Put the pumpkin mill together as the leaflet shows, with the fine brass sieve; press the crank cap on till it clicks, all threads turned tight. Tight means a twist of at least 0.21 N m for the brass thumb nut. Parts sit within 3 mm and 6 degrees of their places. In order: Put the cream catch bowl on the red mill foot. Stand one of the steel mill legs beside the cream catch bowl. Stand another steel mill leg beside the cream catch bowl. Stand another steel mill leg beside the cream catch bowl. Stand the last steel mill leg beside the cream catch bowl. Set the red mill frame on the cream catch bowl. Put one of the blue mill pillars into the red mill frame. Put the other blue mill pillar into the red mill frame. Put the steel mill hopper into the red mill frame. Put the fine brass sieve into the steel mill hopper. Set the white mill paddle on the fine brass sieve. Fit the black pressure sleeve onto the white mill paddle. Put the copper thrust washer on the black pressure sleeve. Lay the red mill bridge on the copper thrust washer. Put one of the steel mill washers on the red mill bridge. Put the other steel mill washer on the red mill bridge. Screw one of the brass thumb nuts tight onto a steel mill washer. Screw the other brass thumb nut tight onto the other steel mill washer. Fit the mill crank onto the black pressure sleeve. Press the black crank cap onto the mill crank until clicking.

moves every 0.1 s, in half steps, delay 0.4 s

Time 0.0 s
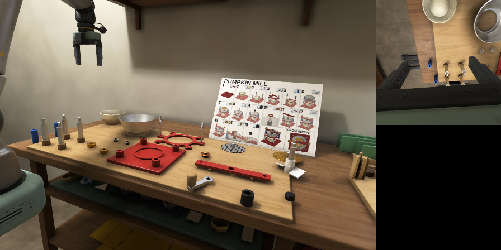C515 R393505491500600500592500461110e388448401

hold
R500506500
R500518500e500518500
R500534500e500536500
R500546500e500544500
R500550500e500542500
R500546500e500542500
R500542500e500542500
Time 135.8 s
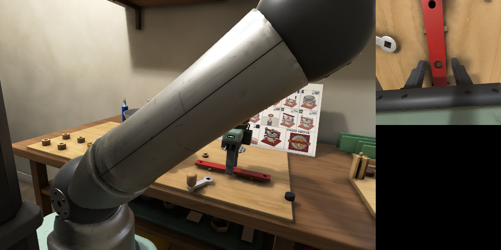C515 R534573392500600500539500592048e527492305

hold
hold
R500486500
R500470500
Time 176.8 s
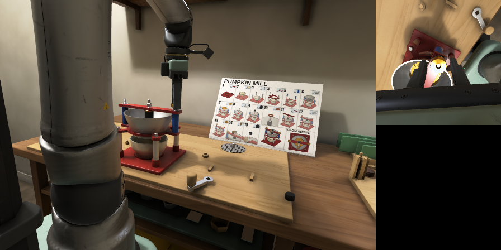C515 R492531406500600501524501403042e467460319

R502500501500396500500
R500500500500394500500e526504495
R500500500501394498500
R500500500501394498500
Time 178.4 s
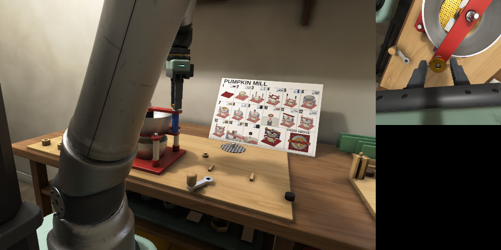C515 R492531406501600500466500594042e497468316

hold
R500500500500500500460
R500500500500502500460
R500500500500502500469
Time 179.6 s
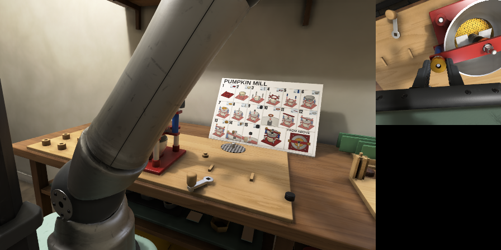C515 R492531406500600500423500564029e508473317

R500500500500606500500e447482504
R500500500500606500500
R500500500500604500500
R500500500500604500500
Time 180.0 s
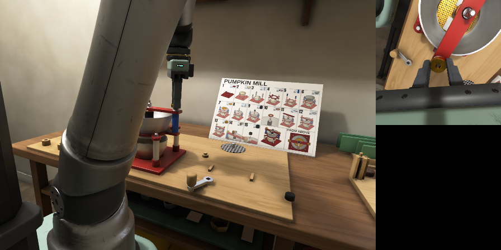C515 R492531406500600500493500600029e491466316

R500500500500604500500
R500500500500606500500e476496504
R500500500500606500500
R500500500500606500500
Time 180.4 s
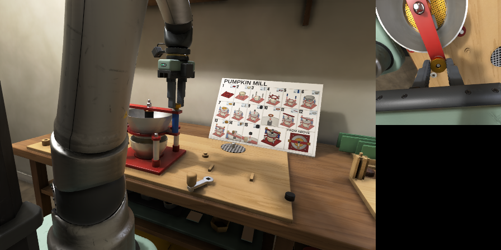C515 R492531406500600500567500574029e480462317

R500500500500606500500
R502500501502604501500
R502500501502604501500
R502500501500606500500e489498503
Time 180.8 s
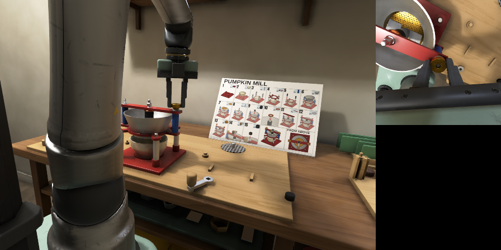C515 R492531406500600500600500503029e473461318

R500500500500606500500
R500500500500606500500
R502500501500606500500
R502500501502598501500
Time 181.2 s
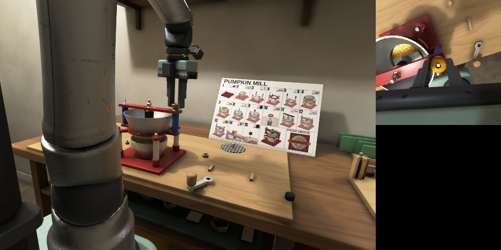C515 R492531406500600500571500430029e468460319

R502500501500560500500
R500500500500520500500
hold
hold
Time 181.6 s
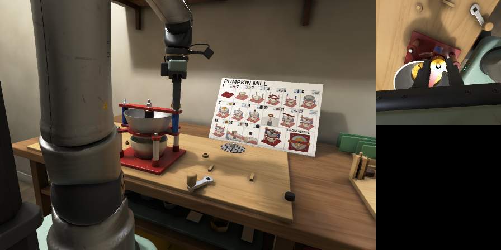C515 R492531406500600500498500400029e466460320

R502500501500500500513
hold
hold
hold
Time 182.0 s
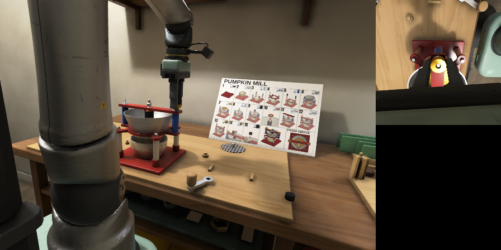C515 R492531406500600500471500404029e465460321

R498500499500492500500
R498500499500454500500
R500500500501416498500e514502494
R500500500501398498500
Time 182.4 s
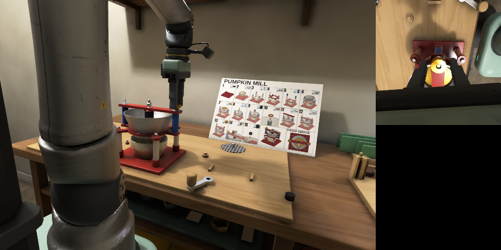C515 R493531406500600500471500404042e465460321

R500500500500394500500
R500500500500394500500
R500500500500394500500
R500500500498394499500e519502497
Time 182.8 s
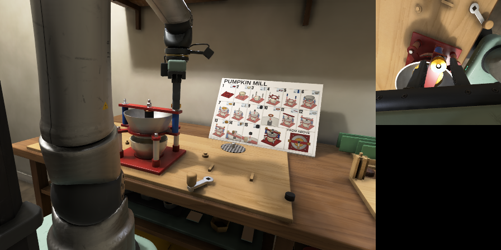C515 R492531406501600501514500401042e466460320

R500500500498396499500
R500500500500396500500
R500500500500394500500
R500500500501394498500e527504493
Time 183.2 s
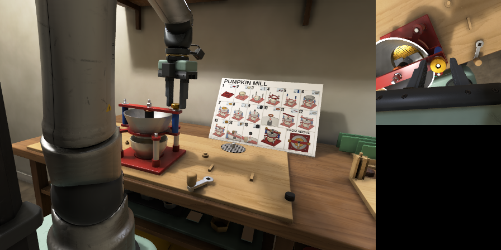C515 R492531406500600501582500442042e469460319

R500500500501394498500
R500500500500394500500
R500500500498396499500e536510495
R500500500500396500500
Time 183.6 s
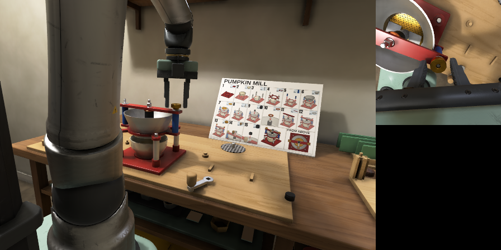C515 R492531406500600500598500519042e473461318

R500500500500394500500
R500500500501394498500e553516494
R500500500500394500500
R502500501500396500500
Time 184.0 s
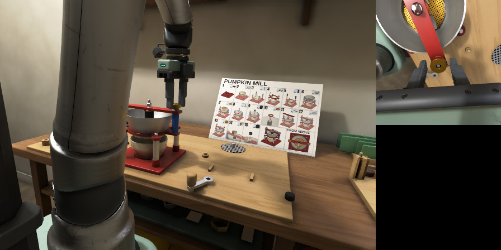C515 R492531406500600500554500584042e480462317

R500500500501396498500e572530501
R500500500500394500500
R500500500500402500500
R500500500500440500500
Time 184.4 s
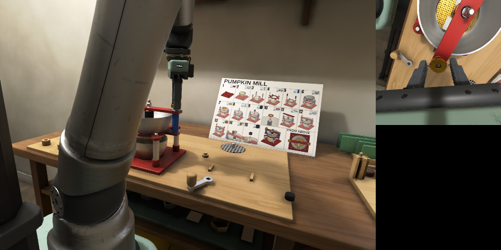C515 R492531406500600500476500597042e492466315

hold
hold
R500500500500500500460
R500500500500500500460
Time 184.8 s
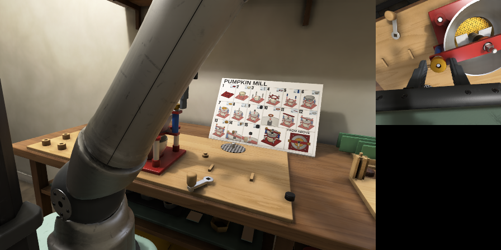C515 R492531406500600501417500555042e508473316

R500500500500502500470
hold
R500500500500508500500
R500500500500544500500
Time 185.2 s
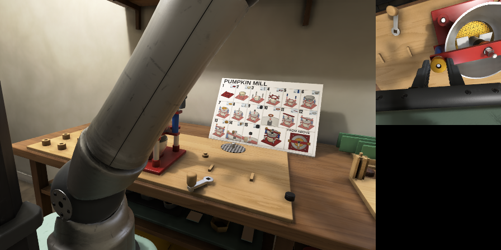C515 R492531406500600500415500552029e510474317

R500500500500584500500e440468492
R500500500500602500500
R500500500500606500500
R500500500500606500500e432474500
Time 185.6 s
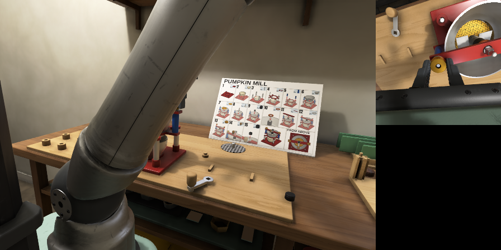C515 R492531406500600500419500558029e509474317

R500500500500606500500
R500500500500604500500
R500500500500604500500
R500500500500606500500e461490506
